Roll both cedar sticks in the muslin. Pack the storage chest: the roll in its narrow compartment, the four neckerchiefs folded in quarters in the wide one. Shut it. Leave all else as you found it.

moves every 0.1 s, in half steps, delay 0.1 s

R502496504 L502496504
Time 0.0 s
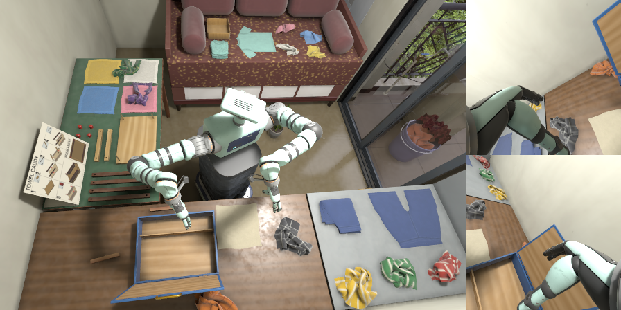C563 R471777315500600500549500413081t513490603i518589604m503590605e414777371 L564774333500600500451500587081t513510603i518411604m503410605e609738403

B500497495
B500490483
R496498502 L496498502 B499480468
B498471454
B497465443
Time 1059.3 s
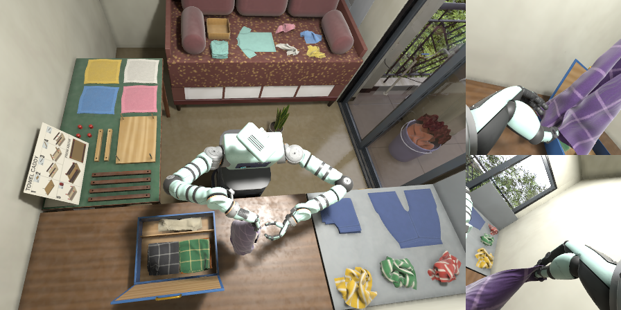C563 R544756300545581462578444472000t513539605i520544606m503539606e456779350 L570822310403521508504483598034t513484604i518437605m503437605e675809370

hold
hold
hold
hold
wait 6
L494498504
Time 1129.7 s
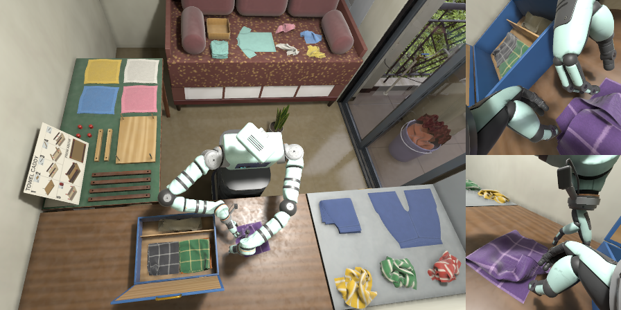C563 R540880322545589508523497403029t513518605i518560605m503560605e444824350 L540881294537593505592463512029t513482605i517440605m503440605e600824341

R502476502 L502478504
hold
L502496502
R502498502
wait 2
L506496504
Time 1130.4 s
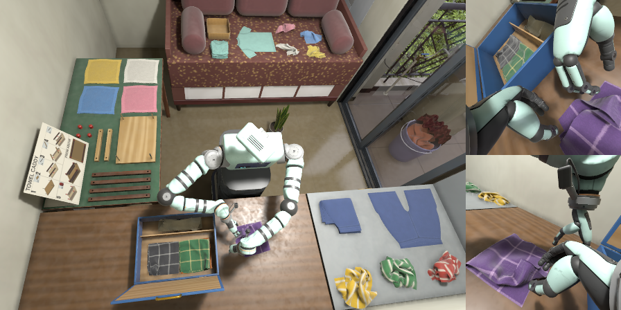C563 R540876322545589508523497403029t513518605i518560605m503560605e443821350 L540877295537593505592463512029t513482605i517440605m503440605e601821340

R504496502 L508498504
L506498504
R504498502
hold
hold
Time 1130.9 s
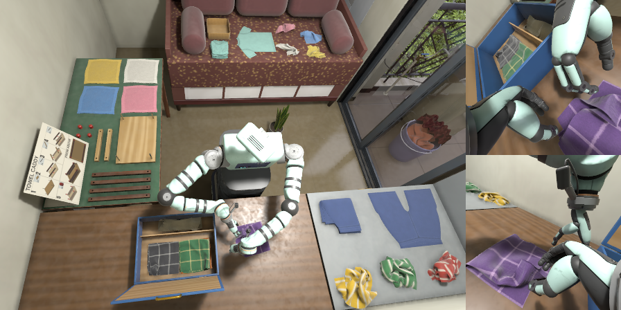C563 R541876322545589508523497403029t513518605i518560605m503560605e443821350 L541878295537593505592463512029t513482605i517440605m503440605e602821340

R502492504498494502500t500497500i500503501m500503501 L518490507498500502500t500502500i500498500m500498500
R502488504496486504500t500495500i500506501m500506501 L536484510498500506500t500506500i500494500m500494500
R502482504494480504500t500495500i500505500m500505500 L553478511499498510500m500495500
R502478504494476506500 L567472514499498512500t500504500
R502478504494472506500 L573470516499498512500
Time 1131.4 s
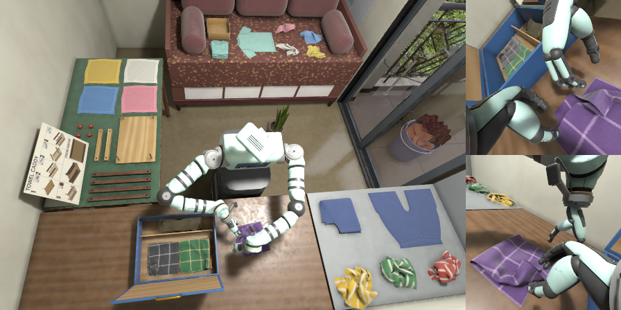C563 R540875322542590509532495405038t512514605i518565606m503565605e443819350 L547875296533594504593467513038t513486605i518435605m503435605e613820339

R502478504492472506500 L571470516499498512500
R500478504492472506500 L571470516499498512500
R500478502494472506500 L571470516499498512500
R504482502494472506500 L567474518501498512500
R506484498492472506500e513468491 L561480521501498512500e565496528
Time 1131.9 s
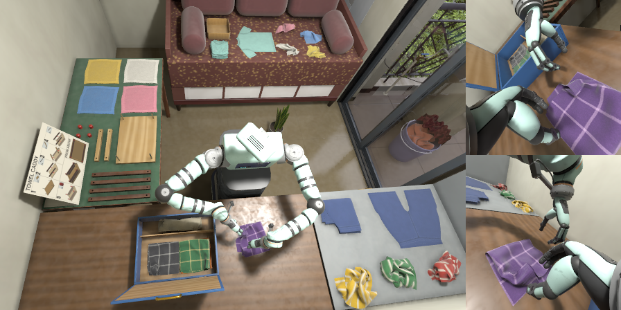C563 R540869323534593513556491418040t512513605i518566605m503566605e442810351 L566868300522598502596478515040t513487605i518434605m503434605e639819343

R509488488492470506500 L549486525499496510500
R513490485492470508500 L538492530500496506500
R515494483492470508500 L534498532500498506500
R517494479492468506500 L532500532500498506500
R517494479492468506500 L530498534502496506500
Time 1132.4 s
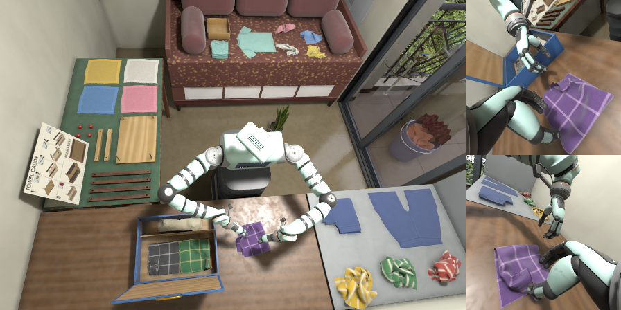C563 R543867318524596514579489440040t512513605i518566605m503566605e449802347 L580865307512599502598488518040t513487605i517434605m503434605e657819353

R515494479490468507500 L528498534502496506500
R515494481490470507500 L528500534500498506500
R517496481492470506500 L528500534500498506500
R517496481492468506500 L528500534500496506500
R519496481490468505500 L526500533500496506500
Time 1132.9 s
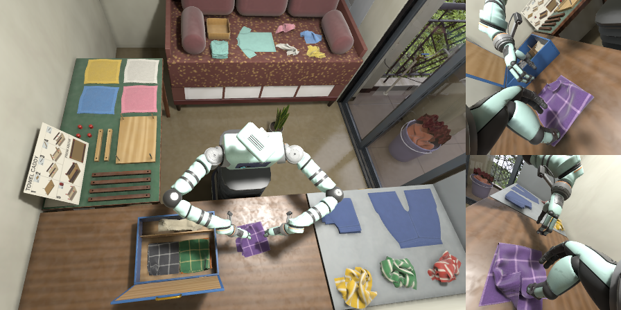C563 R547866312514598512594491467040t512513605i518566605m503566605e455805341 L588866316507600501597493521040t513487605i517434605m503434605e668820362

R527500481490470505500 L516506531500498506500
R537508482492472506500 L502512528500498504500
R551514483492472506500 L486518527500498504500
R561520483492472506500 L477524525500498504500
R567522484492474506500e580526468 L473528525500498504500
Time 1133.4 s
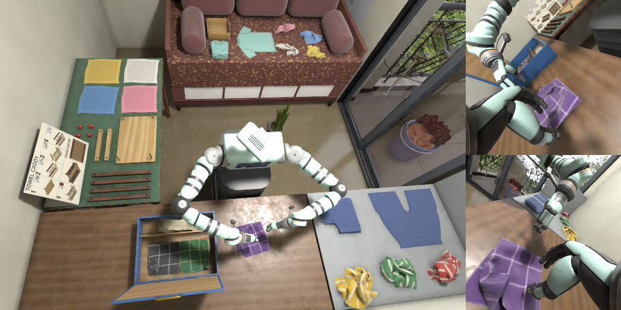C563 R556868307506599508600494494040t512513605i518566605m503566605e466810334 L589869323502600501597498524041t513487605i518434605m503434605e672822367

R567522484492474506500e586524473 L469528524500498504500
R567524486492474506500e585528481 L469528524498498504500
R565526490492476504500 L471528520498498502500
R556536495492484502500 L473536515500498502500
R548544499494492502500 L475540509
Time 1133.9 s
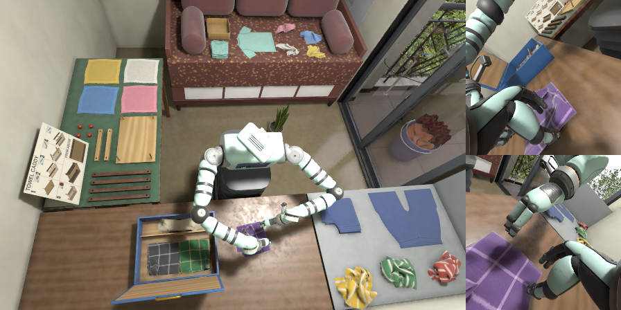C563 R574876302500600502598499520040t512513605i518566605m503566605e489818328 L581878329499600500597501526041t513487605i518434605m503434605e670828365

R536540502 L480536503
R526534503 L486530499
R516526505 L490522499
R510516505 L494514502
L496504502
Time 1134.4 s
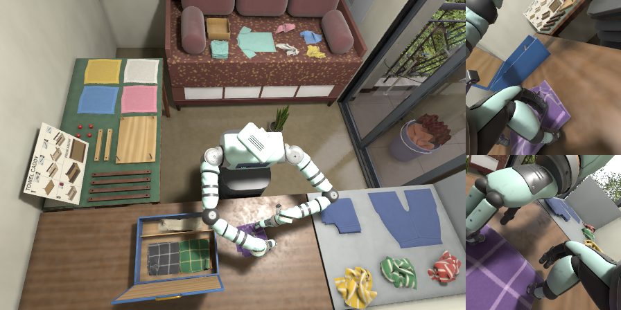C563 R584887302499600500597501523040t512513605i518566605m503566605e501826328 L576888329498600500596501526041t513487605i518434605m503434605e666836363

R500498502
hold
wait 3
R496496502 L496498500
hold
L496496502
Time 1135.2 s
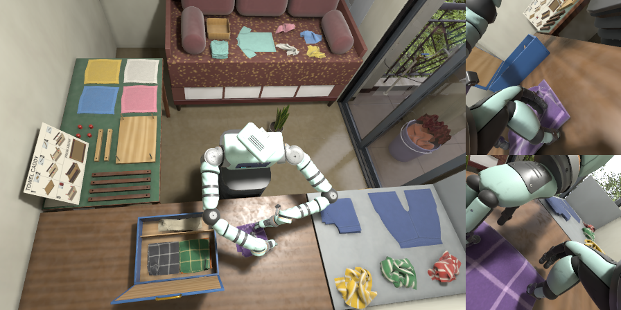C563 R584888302499600500597501523040t512513605i518566605m503566605e500827328 L576889329498600500596502526041t513487605i518434605m503434605e666837363

L498496502
hold
hold
R498500504 L498500502
R498502504 L500502502
R500506502 L500504502500500502500
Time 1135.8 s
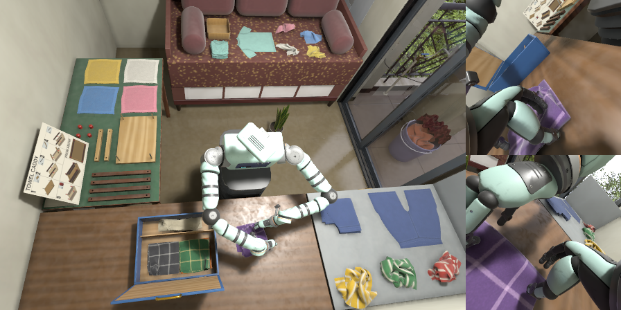C563 R584888302499600500597501523040t512513605i518566605m503566605e500827328 L576889329498600500596502526041t513487605i518434605m503434605e665837363

R500508502500500502500 L500506502
R500508504 L500508502498500502500
R500508504500500502500 L500510502
R500508502 L500508504
R500506502498500502500 L500504504
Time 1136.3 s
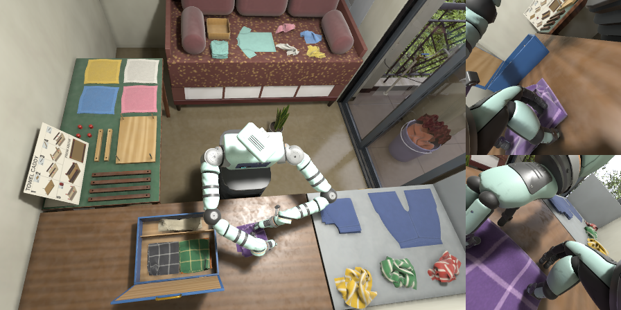C563 R584892302498600500597502523040t512513605i518566605m503566605e502829328 L576892329497600499596503526041t513487605i518434605m503434605e666839364

R498504502 L500502502
R498500502
L498498502500500502500
L498498502
L500498502
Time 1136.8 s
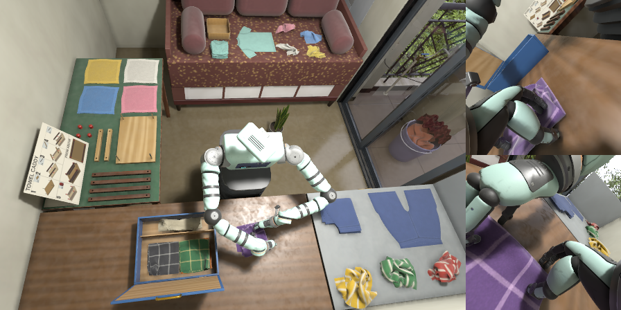C563 R584893302497600499597503523040t512513605i518566605m503566605e502829329 L576893329496600499596504526041t513487605i518434605m503434605e666840365

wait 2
R498498502 L498498502
R498500502
R500502504 L498500502
R500502504
R498500502
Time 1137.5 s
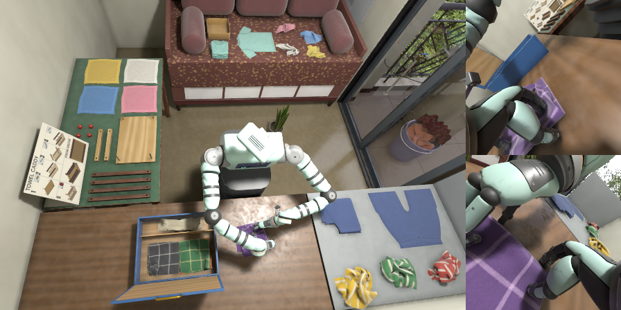C563 R585893302497600499597503523040t512513605i518566605m503566605e502829329 L576893329496600499596504526041t513487605i518434605m503434605e666840365

R498500502
hold
Rt501500500
hold
L500498502
L500500502
R498502502 L498500502
L498502502
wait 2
Rt501501500 L500502500500500498500
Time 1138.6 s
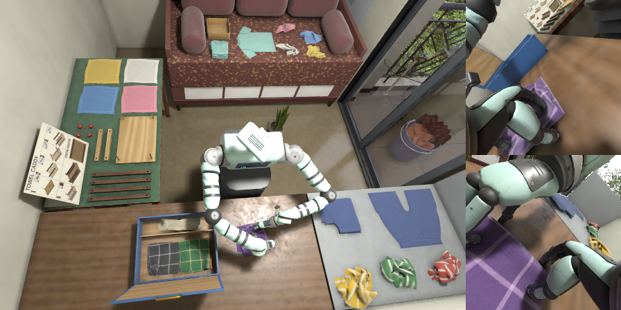C563 R585893302497600499597503523041t512512604i518566605m503566605e503830329 L576893329496600499596504526041t512487605i517434605m503434605e666840365

R498500502 L498500500
Ri500501501 L498500502500500496500
Rt502501500
R498502502
L500502502
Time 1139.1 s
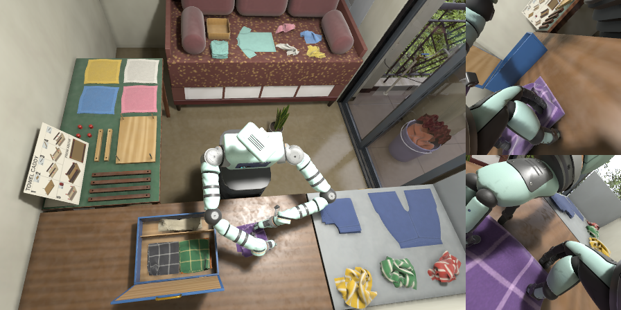C563 R584893302497600499597503523040t513513604i518565606m503566605e503829329 L576893329498600499596502526041t513488605i518434605m503435605e665840364

hold
Lm500499501
Ri500501500
R498502502t500504500i500495499m500496500 Lt500495500i500504501m500503501
R496502502t500505500i500494499m500495500 L498502502t500494500i500505500m500505500
R494502502i500494500 L496502500i500505500m500505500
R494500500t500505500i500496500m500496500 L494502500t500495500i500506500m500505500
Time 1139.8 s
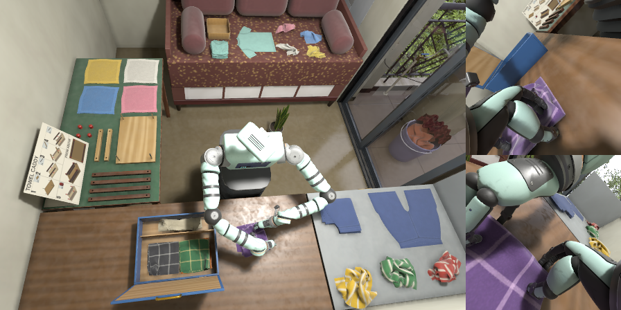C563 R584893302497600499597503523033t513515604i518560605m503561605e502830329 L576893329498600499596502526033t513483605i518438605m503438605e665840364

R494500500i500496500m500496500 L494502500t500496500i500505500m500505500
R492502500t500504500i500495500m500496500 L496502500t500496500i500506500m500505500
R492502502t500505500i500495500m500496500 L496502502t500495500i500506500m500505500
R494502502t500505500i500494500m500496500 L496500502t500495500i500506500m500505500
R492502500t500505500i500493500m500495500 L496502500t500495500i500507500m500505500
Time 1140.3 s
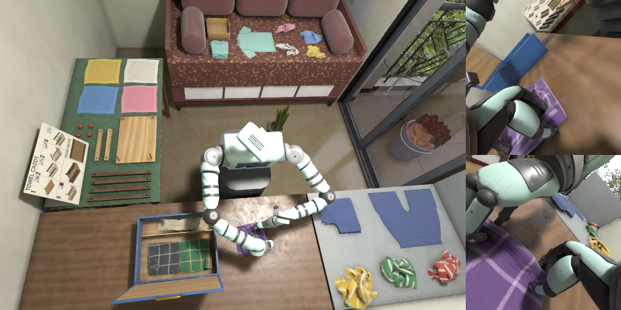C563 R583893302497600499597503523026t512519605i518557606m503556605e501829329 L574893329498600499596502526022t513478605i518444606m503444605e664840363

R492502500t500506500i500493499m500495500 L494502500t500494500i500507500m500505500
R492502500t500506500i500492499m500495500 L494502500t501493499i500508499m500505500
R492502500t500506500i500492499m500495500 L494502500t501492499i500509499m500505500
R492502500t500507500m500494500 L494502502t501497499i500508499m500505500
R492502500t500508500i500494500m500494500 L494500502i500507499m500506499
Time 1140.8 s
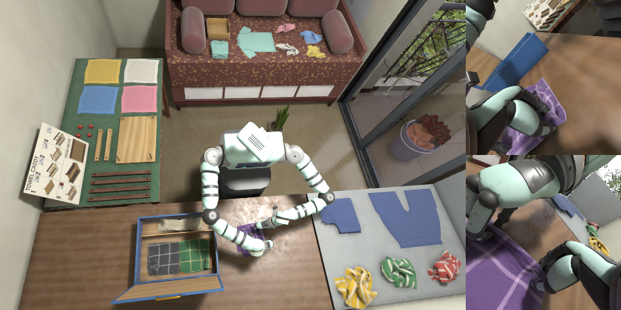C563 R581893301497600499597503523013t512524605i518548606m503550606e500829329 L573893328498600499596502526011t511475605i518452606m503451606e663840362

R492502500t500508499i500494499m500494499 L494500502i500507499m500506500
R492502500t500504499i500493499m500494499 L492502502i500506499m500505500
Ri500492498m500494499 L494500502i500505499m500505500
Rt500502499i499497499m500494499 Lm500506500
Rm500494499 Lt502489498i499504499m500502499
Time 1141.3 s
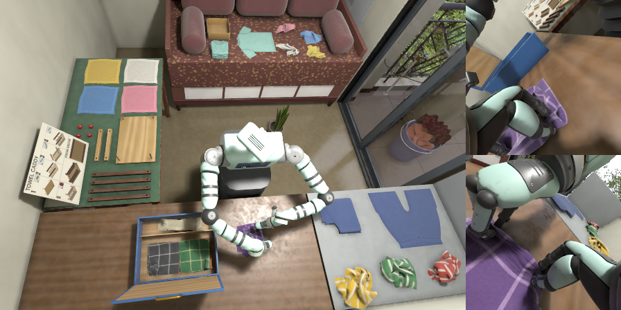C563 R581893301497600499597503523005t513526605i519543606m503544606e499829328 L572893328498600499596502526007t511478605i518460605m503458606e662841361

Rt500508498i499495498m500498499 Lt503481495i499507497m501504497
Rt501515496i499491497m501497498 L498502502t503476493i498510495m501505496
Rt502521493i499488495m501496497
R496502500t502521493m501495497
Rm500495497
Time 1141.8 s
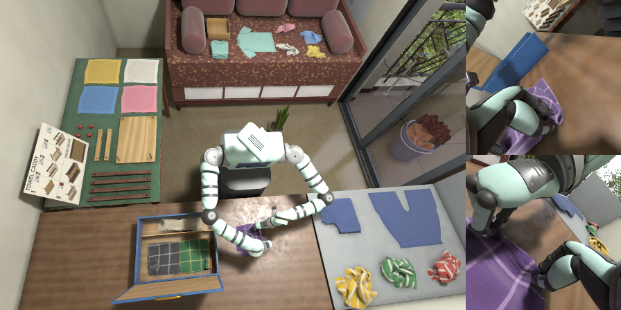C563 R580893301497600499597503523001t512528605i515541605m504541605e499829328 L572893328498600499596502526000t511473605i520462604m504460604e662841361

Li496508496m500505498
hold
hold
R496502500 Li497509495
Lt503480493
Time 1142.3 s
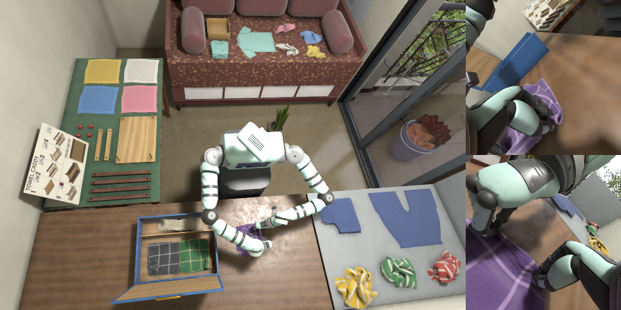C563 R580893301497600499597503523001t511528605i514541605m503541605e499829328 L572893328498600499596502526000t511473605i518461604m504460605e662841361

Li498510495
hold
hold
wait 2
R494496500 L498494502
R492488500500502500500 L496486502
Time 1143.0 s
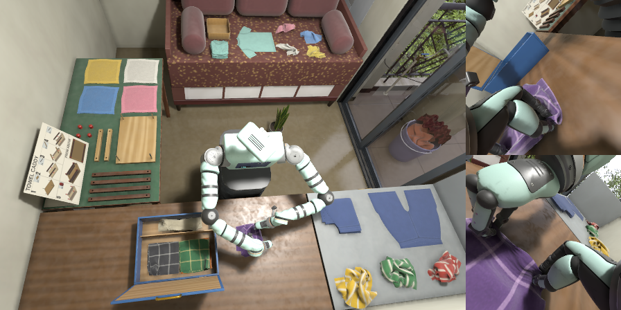C563 R580893301497600499597503523001t511528605i514541605m503541605e499829328 L572893328498600499596502526000t511473605i517461604m504460605e662841361

R492476500 L494476500m500506497
R492466500500502498500 L494468502502502500500
R492464502500502498500 L494464502
R492466502 L492466502
R492466500500502498500 L492466500
